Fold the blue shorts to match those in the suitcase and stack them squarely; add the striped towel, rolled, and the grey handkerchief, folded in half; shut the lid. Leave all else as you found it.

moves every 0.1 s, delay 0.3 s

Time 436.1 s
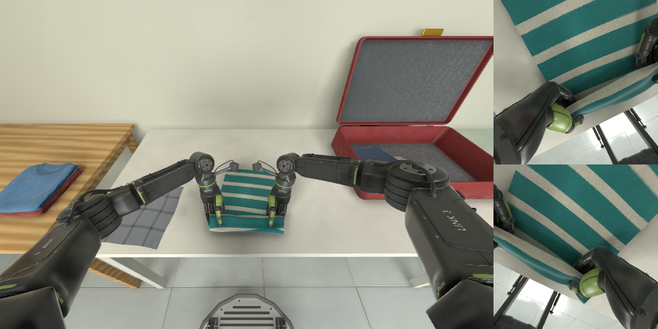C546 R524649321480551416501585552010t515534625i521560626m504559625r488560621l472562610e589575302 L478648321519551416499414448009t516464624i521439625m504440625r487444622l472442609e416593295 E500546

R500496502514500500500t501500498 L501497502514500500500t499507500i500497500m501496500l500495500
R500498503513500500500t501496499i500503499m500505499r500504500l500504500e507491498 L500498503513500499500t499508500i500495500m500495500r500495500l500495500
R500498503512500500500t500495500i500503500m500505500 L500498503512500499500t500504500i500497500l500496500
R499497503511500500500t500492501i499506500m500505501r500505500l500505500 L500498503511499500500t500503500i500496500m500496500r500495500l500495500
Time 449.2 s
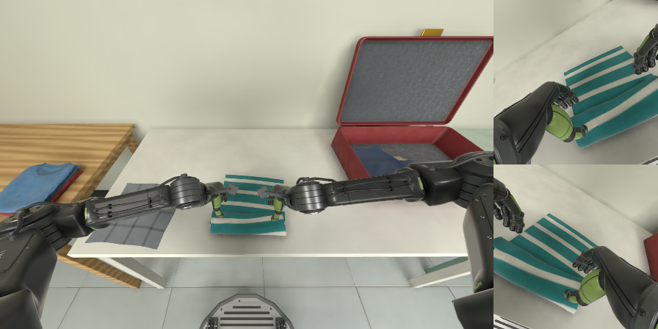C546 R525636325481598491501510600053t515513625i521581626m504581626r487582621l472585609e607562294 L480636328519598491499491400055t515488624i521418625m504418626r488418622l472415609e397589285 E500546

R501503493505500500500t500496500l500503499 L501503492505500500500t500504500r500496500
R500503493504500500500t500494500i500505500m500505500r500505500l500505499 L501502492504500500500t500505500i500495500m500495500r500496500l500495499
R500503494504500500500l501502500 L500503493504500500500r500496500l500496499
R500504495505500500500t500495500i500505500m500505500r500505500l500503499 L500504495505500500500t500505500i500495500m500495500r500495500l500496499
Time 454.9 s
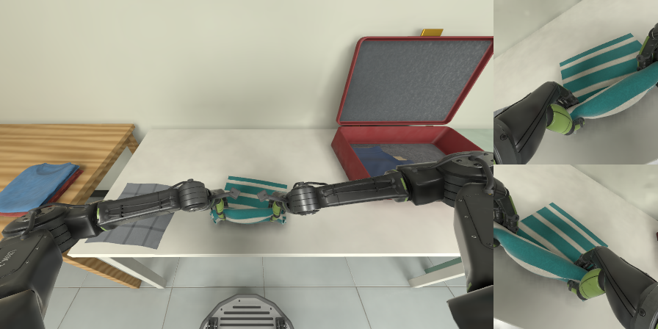C546 R526647326481595476501525597014t516534624i521563625m504563624r487561622l473561610e603561297 L481646329519595475499475403017t515470625i521437626m504438626r487438622l472436609e400589288 E500546

R500499507483500500500t501521492r500497500l500499500 L500499506484500501500t499493498i500503499
R500499507484500500500t501518494i499490497l500498500 L500499507484500500500e514494513
R500500506484500500500t500513496i499493498m500497499r500497499 L500500507484500500500
R500501506484500500500t499506498i499497499m500499500 L500500507485500500500t500493498i499503499
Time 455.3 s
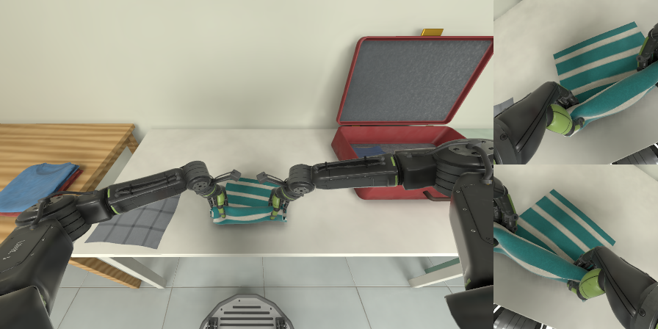C546 R526646328481586453501548588014t516533624i522562625m504563624r487560622l473561610e598558300 L481646330518586453499452412016t515470624i521438626m504439625r487438622l472436609e405587293 E500546

R500502507484499500500t499505499i500498500 L500502507485500500500t500492498m499501500
R501503508484499500500 L499502508485500501500
R501503507484500500500m500499500 L499503508484500501500
R500503505484500500500 L500503506484500500500t500492498i500504499
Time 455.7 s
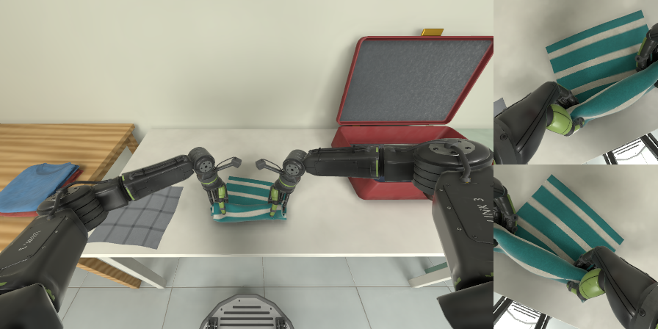C546 R526646331480572434501567574017t516531625i521563625m504563625r487559622l473559610e592562303 L481646333519572433499432426016t515469624i521438625m504439625r487438622l472436609e413586298 E500546

R500502498487500500500r501498500 L500501498487500500500m501501500
R500500492491500500500 L500500490491500500500t500491498
R500499488494500500500t499505499r500498500e496501501 L499499486495500500500t501491498
R500499486496500500500 L499499484496500501500i500504499
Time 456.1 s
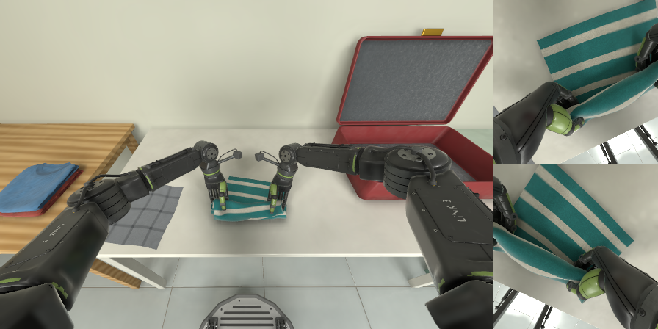C546 R526647332480555419500583556017t516531625i521563626m504563625r487558622l473559610e584568305 L481647334518555419499417444016t514469624i521438625m503438625r487438622l472436609e423587301 E500546

R500499486t499504499 L500500484
R501500486 L500500485499500500500
R500499487t499504499 L499500485i500504499m500501499
R500499488i500498499 L500500485
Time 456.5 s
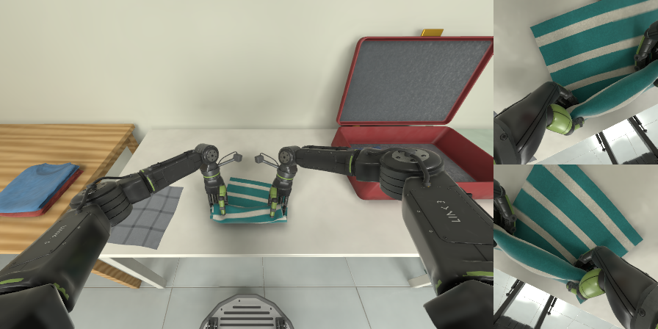C546 R526647328480550416500586551017t516530625i521563626m504563625r487557622l473559610e584569306 L481647329518550415500414449015t515469625i521438625m504438626r487438622l472436609e422588301 E500546

R500499492t499504499 L500499490r500499500
hold
R501500499499500500500 Lt501491498
Rt499506499i499497500
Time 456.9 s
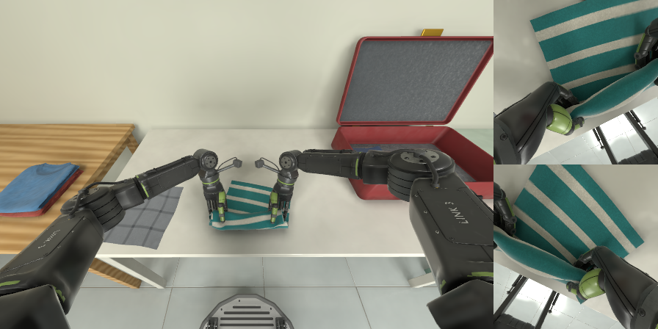C546 R526648323480550416500586551018t516530625i521563625m504562625r487557622l473559610e588568305 L481647323518550415500414449015t515468625i521438625m504438625r487438622l472436609e418590298 E500546

R500499499 Lm500502500r500501500
L499499499
R500498499502500500500l500499500 L499499500501500500500t501494498i500503500m500500499r500499500l500498500
R500498500508500500500t499504498r500501500l500501500 L500499503507500500500
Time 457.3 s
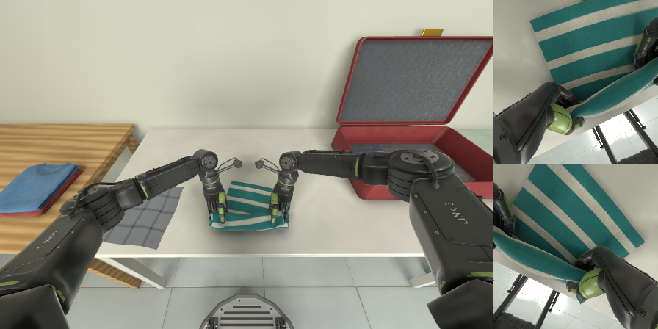C546 R526648322480549415500587550017t516530625i521563626m504562625r487557622l473559610e588568304 L481647323518550415500414449015t515468625i521438625m504438625r487437622l472436609e418590298 E500546

R500498502513500499500t499500499i500501499m500502500r500506500l500506500 L500498506513500500500t501496497i500500499m500497499r500496500l500496500
R500497502515500499500t499498499i500502499m500503500r500508500l500509500 L499497507515500499500t501497498r500497500
R499497503515500500500t499496499i500504499m500505500r501509499l501507500 L500497506514500499500t501500498i500497499m500496500r500496500l500496500
R499498503512500500500t499495500i500504500m501505500l500506499e506489498 L500498505512500500500t500502499i500497499m500496500l500497500e491495498
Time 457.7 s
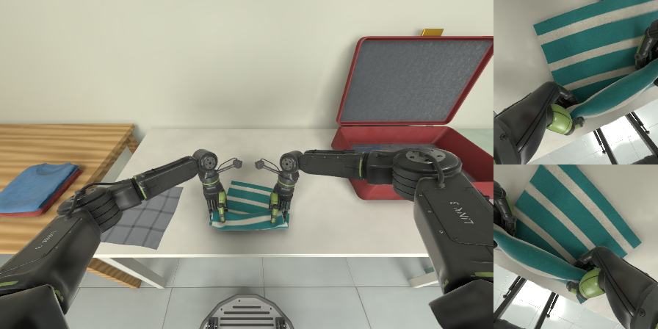C546 R526648323481558421501581559018t516530625i521564626m504563625r487560622l473561610e590566304 L481647325518558421500419441017t515468624i521437626m504436625r487435622l472434609e415589297 E500546

R500498503510500500500t499493500i500506500m500505500r500506500l500507499 L500499504510500500500t500505500i500495500m500494501r500496500l500495500
R500498504509500500500t500496500m500503500 L500498504509500500500t500506501m500497501
R500498504509500501500t500496500i500504500m500504500r500505500l500505500 L500498504509499500500t500508501i499494500m500496500r500495500l500495500
R500498504510500501500r500503500 L500498504509499500500t499507501i499496500m500498500
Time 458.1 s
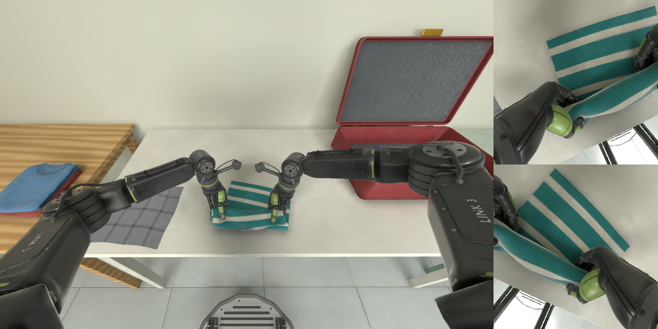C546 R526648326481572433501568573031t515524624i521570625m504570625r488569621l473571609e594561303 L481647328518572433499432427025t516471623i521432625m504430625r487431622l472429609e411587296 E500546

R500497503510500500500t500496500i500503500m500504500r500504500l500504500 L500498502509500500500t499506501i500496500m500496500r500496500l500496500
R500494503510500500500 L500494502511501499500
R500490503512500500500t500497500i500503500m500503500r500503500l500504500 L500490503512500499500t500504500i500497500m500497500r500497500l500497500
R500487500513500500500e506487497 L500487501513500500500
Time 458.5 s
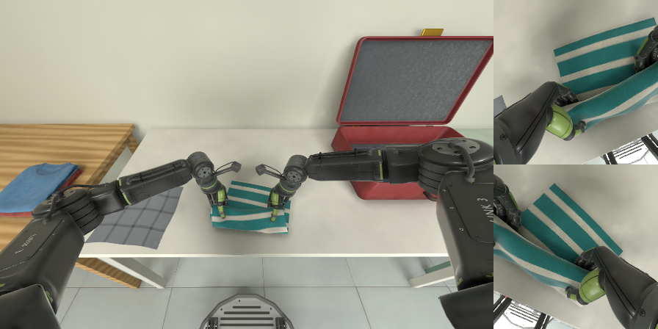C546 R526647328481581444500557582039t515520624i521574625m504574625r488574622l473576609e596559302 L481647330519580443500442418039t515480624i521426625m504426625r487426622l472424609e408587295 E500546

R500485498514500500500t500498500i500502500m500502500r500502500l500502500 L500485498514500500500t500503500i500498500m500498500r500497500l500498500
R500485496514500500500r500502500 L500485496514500500500
R500486495513500500500t500498500i500502500m500502500r500502500l500502500 L500486496513500500500t500502500i500498500m500498500r500498500l500498500
R500487495512500500500 L500487495512500500500
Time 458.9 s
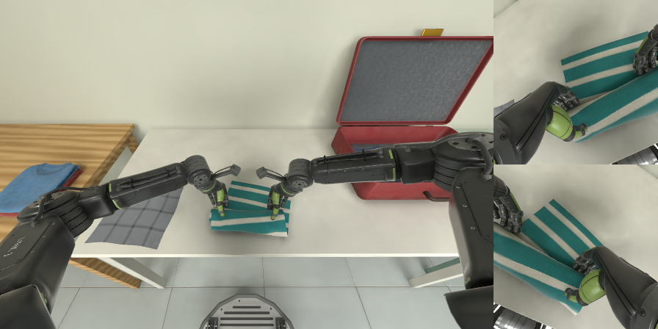C546 R526644329481589458500543590045t515517624i521577625m504577625r487577622l473580609e598555300 L481643332519589458499457410045t515483624i521423625m504423626r487423622l472421609e405586293 E500546

R500487494512500500500t501498500i500502500m500502500r500502500l500502500 L500488494512500500500t500502500i500498500m500498500r500498500l500498500
R500488493512500500500 L500488492511500500500
R500489492510500500500 L500489492510500500500
R500493494506500500500t500499500 L500493494506500499500
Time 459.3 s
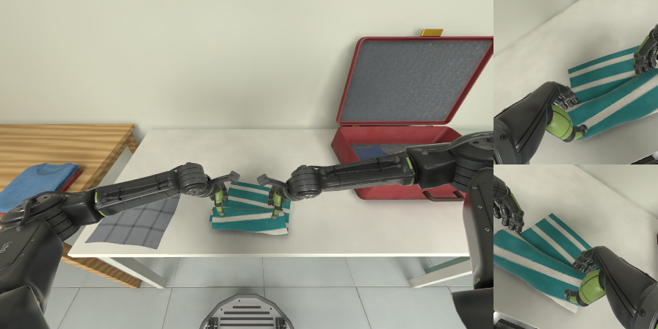C546 R526638328481596479500522598049t515515624i521579625m504579625r487580622l472582609e603553297 L481637331519596478499478402050t515486624i521421625m504421626r487420622l472418609e400585289 E500546

hold
L500499500500500500500
L500499500
Rt500497500i500504500m500503500r500503500l500503500 L500499499t500503500i500497500m500497500r500498500l501497500
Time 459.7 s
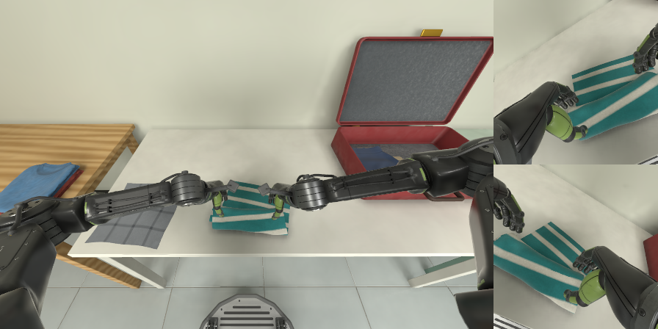C546 R526635327481598489500512599051t515514624i521580625m504580625r487581622l472582609e605554296 L481634329519597488499488401051t515486624i521420625m504420626r487419622l472418609e398585288 E500546

R500500498501500500500 L500500498501500500500
R500501498502501500500t500495500i500505500m500505500r500505500l500505500e498500501 L500502498503500500500t500505500i500495500m500496500r500495500l500496500e500499500
R500502498502501500500t500496500i500504500m500504500r500504500l501502501 L500503498503500500500m500497500l500497500
R499501498502500500500t500495500i500504500m500505500r500505500l500503500 L501502498503500500500t500504500i500496500m500496500r500496500l500497500
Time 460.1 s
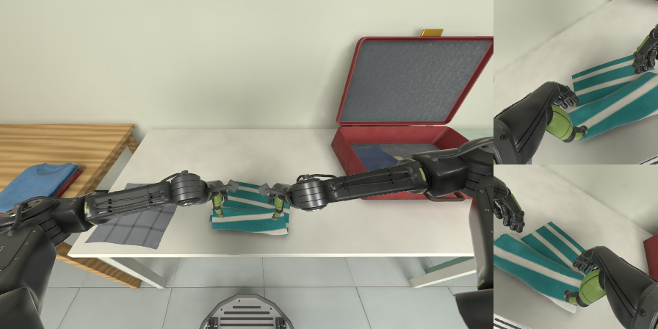C546 R526635327481598489500511599056t515512624i521583625m504582625r487583622l472585609e605554296 L481635329519597488499488401055t515488624i521418625m504418626r487418622l473415609e398586287 E500546

R500502497502500500500t500496500i500503500 L501502498502500500500
R500502498502500500500t500495500i500504500m500505500r500504500l500504499 L501501498502500500500t500504500i500496500m500496500r500496500l500497499
R500502498502500500500t500496500i500504500r500504500l500506498 L500502498503500500500
R500501498503500500500t500495500i500505500m500505500r500505500l500506498 L500502498503500500500t501504500i500496500m500496500r500496500l500496499
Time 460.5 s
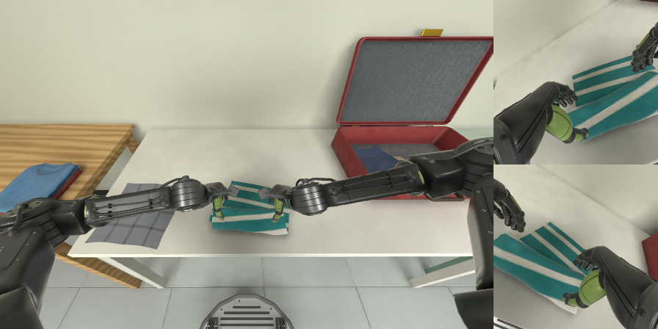C546 R526636326481598492501508600066t515506624i521588625m504588625r487588622l473588610e605555296 L481636329519598492499492400064t514493624i521413625m504413626r487413622l472411609e398586287 E500546

R500501498 L500502498502499500500
R500501498502500500500t500495500i500505500m500505500r500505500l500504498 L500502498502499500500t500504500i500496500m500496500r500496500l500496498
R500502498502500500500t500496500 L500502498503500500500l500497499
R500502498502500500500t500495500i500504500m500504500r500504500l499504498 L500502499503500500500t500504500i500496500m500496500r500496500l500496499
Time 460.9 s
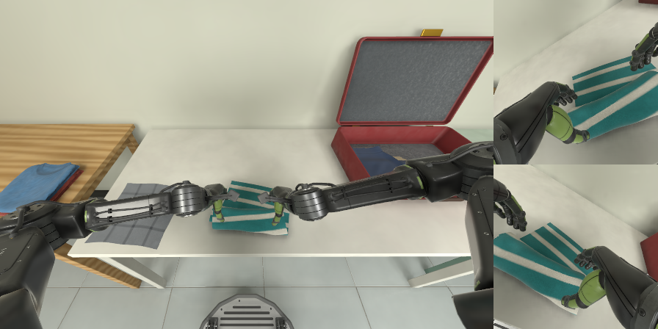C546 R526637326481598495501505600076t515501624i521593625m504593625r487593622l473594607e605557296 L481637329519598495499495400072t515497624i521409625m504410626r487409622l472408608e397587286 E500546

R500501498502500500500m500503500r500503500 L501502498502500500500i500498500
R500501498502500500500t500495500i500504500m500505500r500505500l499506497 L501502498502500500500t500504500i500496500m500496500r501496500l500497499
R500502498502500500500i500504500l499506497 L500502498502500500500
R500502498502500500500t500496499i500504499m500505500r500504500l500506497 L500502499503500500500t500504500i500496500m500496500r500496500l500496498
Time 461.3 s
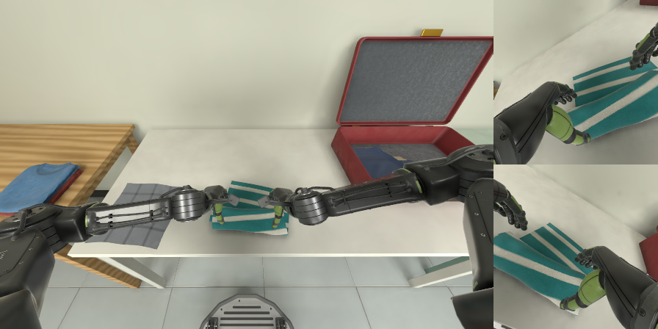C546 R525638326481598498501502600088t515495624i521598625m504598625r487599622l473595607e605559296 L481639329519598499500499400082t515502624i521405625m504405626r487404622l473404607e397589285 E500546

R500502498502500500500l499506497 L500502499503500500500l500498499
R500503499i500502500r500503500 L500503498502500500500t500504500i500497500m500496500r500496499l500497499
R500507498 L500508497503500500500
R500511498t500498500i500502500m500502500r500502500l500502499 L500513497504500500500t500504499i500496499m500496499r500496500l500497498
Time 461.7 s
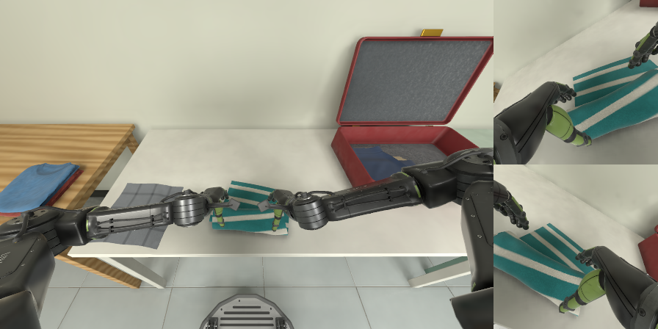C546 R525639326481598501501499600096t515490624i521603625m504604625r487604622l472601604e605560296 L481640329519598503500503400091t515506624i521400625m504400626r487400622l472400605e397590284 E500546

R500513498 L500515497504500500500
R500514498499500500500t501500500i500499500m501500500r500499500e497506502 L500515498504500500500t500501500i500499500
R500514498m500499500e495505503 L500515499504500500500l499497499
R500512500499500500500t500505502i500497501m500495500r500495500l500497502 L500514500503500500500t500495501i500505501m501505501r500504500l499501501
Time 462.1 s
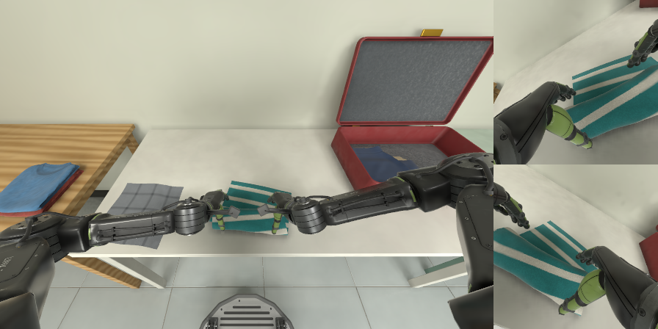C546 R525644325481598501501499600096t515488623i521605624m504606625r487607622l472604602e604564296 L481645328519598508499508400096t515511624i521396624m504396625r488395622l473399604e397593282 E500546

R501510502t500504501i500502499m500499500l500496502 L500511501502500500500t500491502i500507502m501504501r500505500
R500506503t500512503i500498501m500498501 L500507502t500497500i500503500m500504500l500502501e502500501
R500503502t500501500i500500499m500498500 L500503501t500490502i500505501m500502500r500506500l500504502
Rt500507501i500501500r500497500l500498501 Lt500498500i500502500m500504500r500504500l500502501
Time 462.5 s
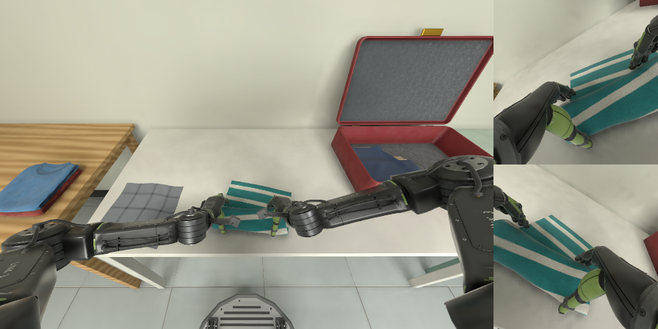C546 R526650325481598499501501600094t515492624i521600626m504603625r487602622l472601604e603566297 L481651329519597512499512401091t515506625i521400626m504399626r488398622l472400604e398597280 E500546

R500499500t500499499i500501499m500497499r500496500l500501500 L500499500501500500500t500493501i500502500m500502500r500505500l500504502
R500498500t500501499i500497500m500496500r500495500l500497502 L501498501502500500500t501481500i499509501m500506500
R500498501t500500499m500495500l500499500 Lt502465498i499517501m500510500r500503500
R500499501t500503499i500497499m500495500r500495500l501497501 L500499500t502467495i500518500m500510499r500503500l501502501
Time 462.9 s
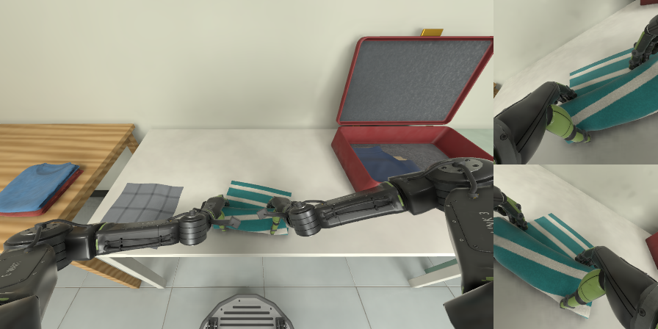C546 R526651326481598499501501600087t515499626i521600626m504600625r487599622l472599605e602567297 L481652329519597512499513401082t515500625i521404626m504402625r488403622l472402606e398596280 E500546

R500499501t500504500i500497500m500495500 L500499500501500500500t502472491i500520496m500515498r500508500l501507502
R500498501t499505500i500496500m500495500r500495500l500494503 L499499501t501482492i500517496m500517498r500513500l500510502
R500498501i500495500m500495500 L499499500501500500500t500498498i500507498m500509500r500509500l499506501
Rt500505500m500495500r500495500l500493503 L500498500t499514503i500498500m500501501r500506500l500505500
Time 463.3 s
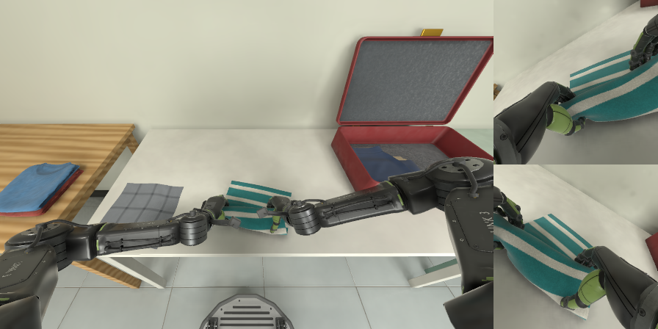C546 R526651327481598499501501600078t516501624i521595625m504594625r487593622l472597606e602566297 L481652330519597514499515401028t517463622i521425626m504416624r488409622l473408608e398597280 E500546

R500499500501500500500i500496500m500496500l501496501 L500498500501500500500t498528504i500487501m500491501r500497500l500498500
Rt500504500i500495500m500496500r500496500l500496501 Lt498521503i500493501m500497501r500502500l500503500
R500498500501500500500t500503500m500497500l500498500 L500498499501500500500t499517501i500493500m500495500r500498500l500499500
Rt500508500i500496500r500495500l499498499 Lt500504500i501500500m500501500r500502500l500502500
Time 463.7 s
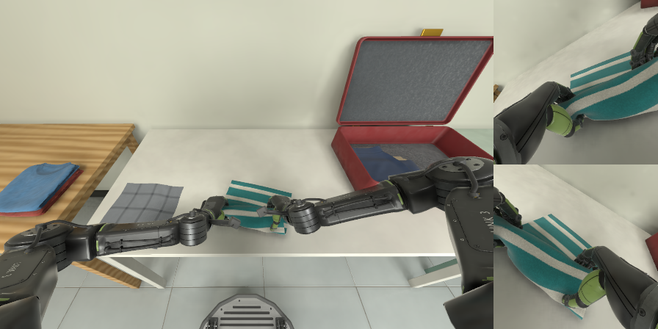C546 R526650328481598500501500600067t515506624i521589625m504588625r487588622l472589609e602566297 L481651330519597516499516401037t516475623i521424625m504421625r488418622l472415609e398597280 E500546

R500498500502500500500t501523497i500489499m500493499r500495500l499499499 L500498499501500500500t501500500i500501500
R500498500t502536492i500482498m500489498r500495500l500497499 L500497500t500495500i500504500m500504500r500504500l500504500
R500498499502500500500t503534490i500480497m500486498r500493500l500494499 L500496500501500500500t501485499i500507500r500505500l500505500
R500497499t502519495i500486498m500488499r500490500l500490500 Lt502472495i500513498m500506499r500505500l500505500
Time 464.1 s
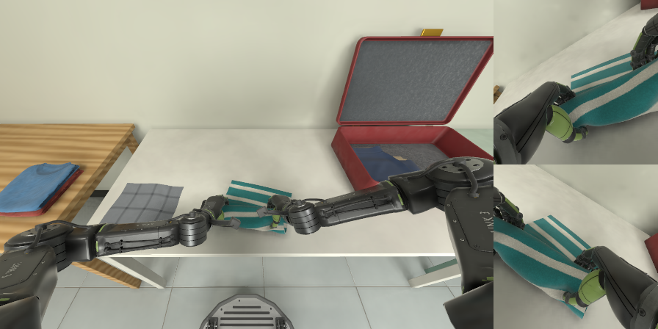C546 R526650328481598501501499600050t515517624i521582625m504583625r487582622l473583610e602567297 L481651330519597517499517401054t515488624i521419625m504419625r488419622l472417609e398597280 E500546

R500497499501500500500t500503500i500492499m500491500r500489500l500489500 L500497499501500500500t503463489i499519496m500510498r500505500l500505500
R500498499501500500500t499498501i500494499m500495500r500491500 L500497499t502474491i499516496m500511498r500507500l500507500
R500498499501500500500t499494502i500497499m500498500r500497500l500498500 L500497499501500500500t500492497i500509498m500508499r500508500l500508500
R500498499501500500500t498490503i500501500m500501500r500501500l500502500 L500497500t500499500i500507499m500504500r500507500l500507500
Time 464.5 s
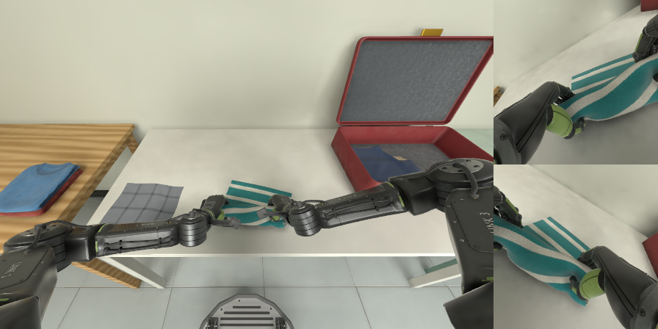C546 R526649328481598503501497600013t517541620i521569624m504570624r487572622l472573610e602567297 L481650331519597518499518402017t517462620i521432624m504427624r488425622l472423609e398597280 E500546

R500498500502500500500t498487503i500503501m500503501r500503500l500504500 L500497500501500500500t499503502i500505500m500502501r500503500l500503500
R500498500503501500500t499493502i500504501m500502501r500499500l500500499 L500496500t498513504i500496501m500497501
R500497499504500500500t500495502i500500501m500499501r500499500l500499500 L500496499t498516504i500498501m500499501r500498500l501497500
R500497499503500500500t501504500i500498500m500499500r500496500l500496500 L500496499t499509503r500502500l501501500
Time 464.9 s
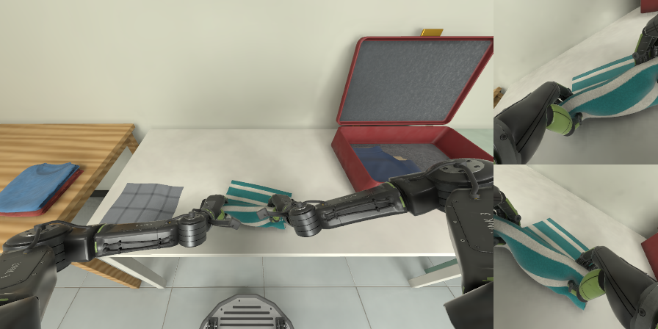C546 R525649328481598505501495600023t516531623i521569624m504569624r487569622l472571610e603567297 L481649331519596519499519402013t517461620i521433624m504432624r488432622l472431609e398597280 E500546

R501497499503500500500t502518495i499491498m500496498r500496500l500496500 L500496499t500492499i500504499m500502500r500504500l500503500
R500497499504500500500t503531489i499484496m500492497r500496500l500496500 L500496500t502477493i500510497m500505498
R500497499504500500500t503531486i499483494m500491497 L500496500501500500500t503467487i500516495m500508497l500503500
R500498499503500500500t503525489i500484495m500492498r500498500l500498500 Lt503473488i500515496m500508498
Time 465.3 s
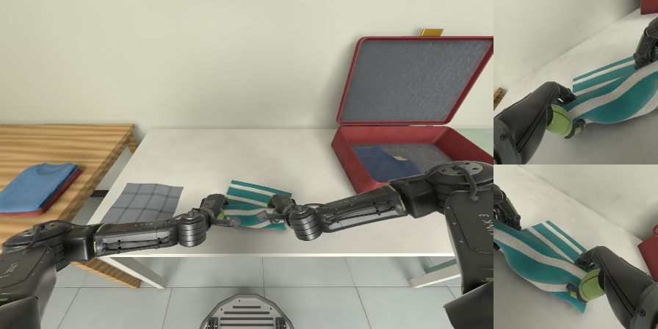C546 R526648328481598510501490599022t516531623i521567625m504569625r487567622l472569609e603568296 L481648331519596519499520402026t515473624i521432625m504431625r488434622l473432609e398596280 E500546

Rt503522490r500497500l500498500 L500498499t503478490r500502499
Rt503520491l500498500 Lt502480491i499513496l500502500
Rt502517493i499486496m501493498r500496499l500497500 Lt502484494i499511497r500504500l500503500
Rt501512496i499488497m500494499 Lt501489496i499508498m500504499
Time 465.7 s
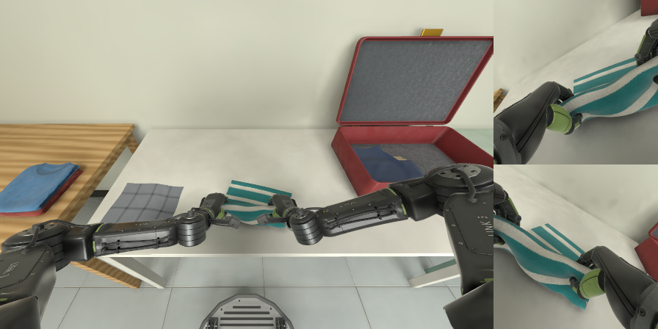C546 R526647329481597514501486599009t516541621i521565625m504566624r487565622l472565609e603570296 L481647331519596520499520402009t516460622i521436624m504436624r488436622l473435609e398596280 E500546

Rt501509497i499490498m500495499r501496499 Lt501494498i500506499m500502500
Rt500505498i500492498l500499500 Lt500497499i500505499l500501500
Rt500503499i500494498m500496499r500496500l500498500 Lt500499500i500504499m500501500
Rt500501501i500495499m500497500 Lt499500500i500503500
Rt500500501i500496499m500498500 Lt499501500i500502500
Rt499500500i500497499 Lt499501500m501500500
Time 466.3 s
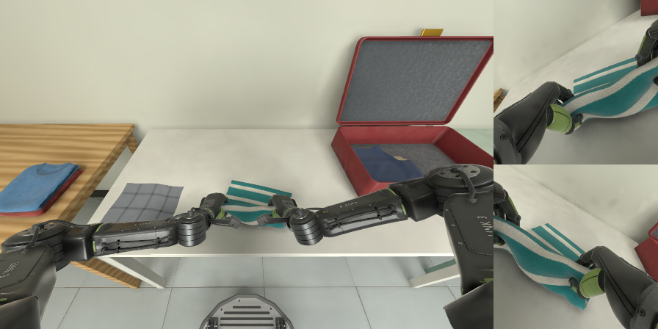C546 R526647329481597514501486599011t516538622i521565626m504565625r488562622l472562609e603569296 L481647331519596520499520402012t516463623i521435625m504436625r487439622l472438609e398596280 E500546

Li500501499
R500498500499500500500t500501500i500497500 L500498499498500500500t500498500i500502499
R500495500494500500500t499500500r501500499l500501500 L499495500492500500500t500494499i500504499m499502500
R500492500489500500500t499499500i500499500e501480504 L499491500486500500500t501489497i500507499m499503499
R500490500487500500500t500505499i500497499m500498500r500499500l500499500e500478504 L499491499484500500500t502482493i499510497m500505498
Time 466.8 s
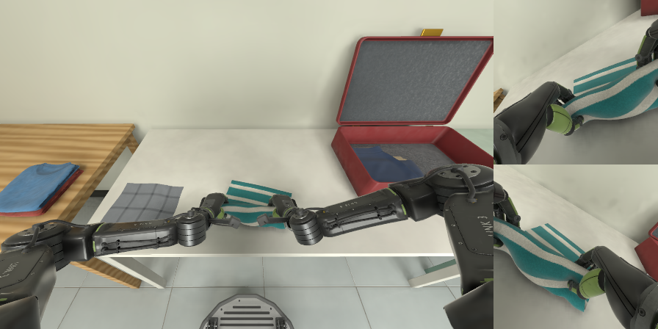C546 R526647329481597514501486599015t516534624i521565625m504564625r487559622l472561609e603569296 L481647331519596519499520402016t515467624i521435625m505435625r488439622l472438609e398596280 E500546

R500492499486500500500t501511497i500495498m500497499e498479504 L499492497483500500500t502482493i499510497r500502499l500501500
R500494498485500500500t501512497i500494498m501496499e498479504 L499493495483500501500t501485495i499508498
R500495496485500500500i500495499e497481504 L500494494483500501500
R500496492484500500500t500508497i500496499m500498499 L500496490483500500500t502486495r500501500
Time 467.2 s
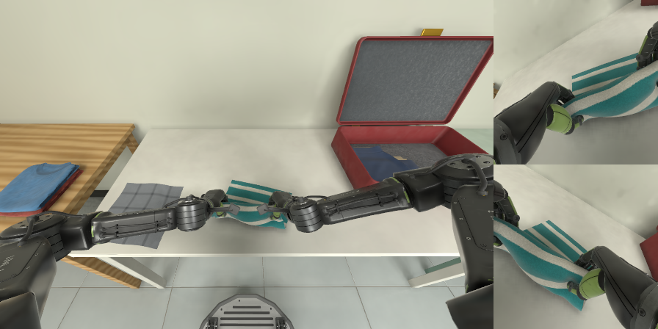C546 R526645328481598501501500600017t515532624i521564626m504563625r488560622l472561609e603563297 L481645330519598503499503400012t515464623i521437625m504437624r488439622l472438609e398592284 E500546

R500497489484500500500t500507498r500499500 L500497487484500500500t501488496i500507498m500503500
R500497487484499500500t500506499i499497500m500499500 L500498486484500500500t501490497i500506499m500502500r500502500l500501500
R500499487484499500500t500505499i499498500 L500499486483500500500t501491497i500505499e504494506
R500500487483500500500r500499499 L500499486483500500500t501492498i500504499m500501500e504494506
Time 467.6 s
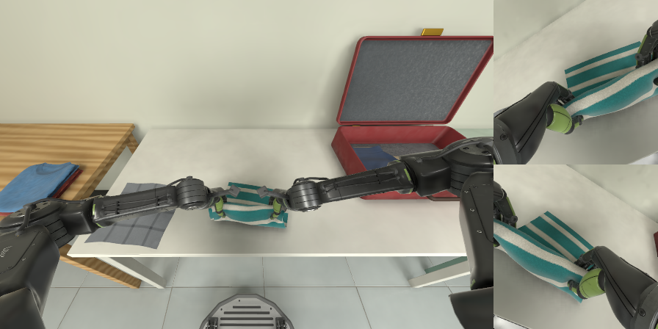C546 R526643325481595475501525597013t515534624i521563625m504562625r487559622l472560609e601554299 L481642326519595475500474403011t515464623i521438625m504438624r487440622l472439609e399587288 E500546

R500500486483500500500m500498500r500498499l500499500 L500500486484500500500t500494498i500503499
R500501486483500500500t500504499i500498499 L500501486484500500500t500496499i500502499
R500501488484500500500m500499500 L500501488483500501500t500497499i500502500m500501500
R501502492484500500500t500503499i500499500 L500502493483500501500t500497499i500501500m500500501
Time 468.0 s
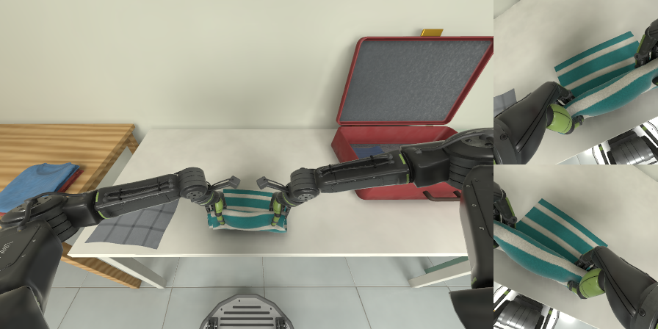C546 R526643319481586453501548587014t515533625i521563626m504562625r487558622l472560609e600552300 L481642319519586452500451413012t515465624i521438625m504438625r487441622l472440609e401585290 E500546

R501503497483500500500 L500502498483500500500t500497499
R500504501483500500500 L500504501483501500500r500501500
R500506504483500500500e486515507 L500506504483501500500t500497500
R500508507483500500500e482517508 L500508507484500500500
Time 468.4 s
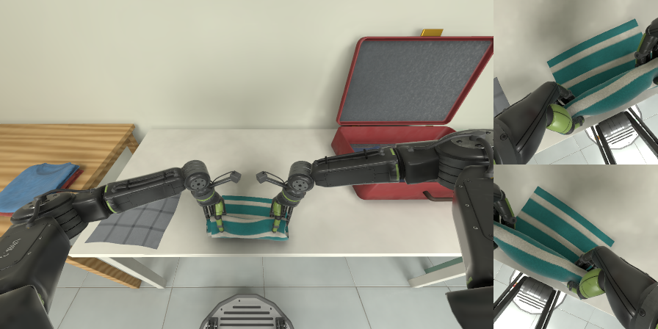C546 R526643314480572433501568573015t515532625i521564626m504561625r487557621l472559609e597556301 L481643314519571432500431428015t515467624i521437625m504437626r487442622l472440609e405586293 E500546

R500507508485500500500 L500507509486500500500l500501500
R500504505491500500500t500503500 L500504505491500500500m500501499r500501500
Ll500501500
hold
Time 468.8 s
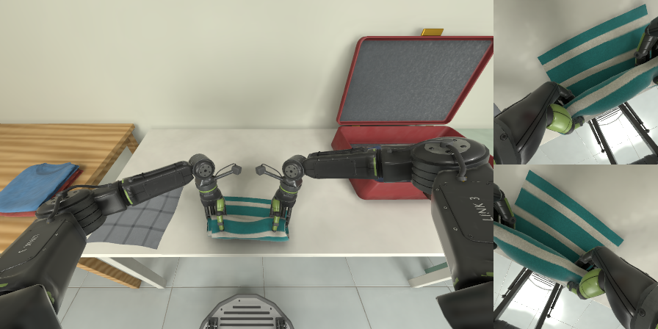C546 R526645315480555419501583556015t515532625i521563626m504561625r487557621l472559609e592561303 L481645316519554418500416445015t515468625i521437625m504437626r487442622l472440609e411588296 E500546

Rt500504499r500499500l501499500 Lr500501500
hold
R500499500
R500499501504500500500t500503499 L500500502504500500500t500497499r500500499
